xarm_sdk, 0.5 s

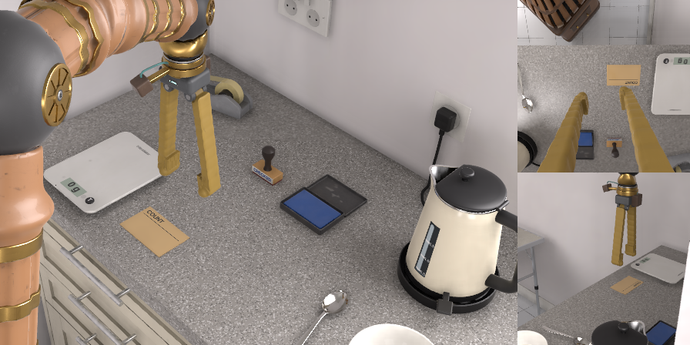R 766 -172 1079, -1 -1 -100, 60 80 -1, 70. Camera -301 -272 1972, 77 -2 -64, 1 -100 3
arm.set_servo_cartesian([765.8, -172.2, 1079.4, -179.2, 0.1, 142.8])
arm.set_gripper_position(424)

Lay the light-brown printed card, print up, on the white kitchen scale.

arm.set_servo_cartesian([797.2, -108.2, 1004.4, -180.0, 0.1, 134.9])
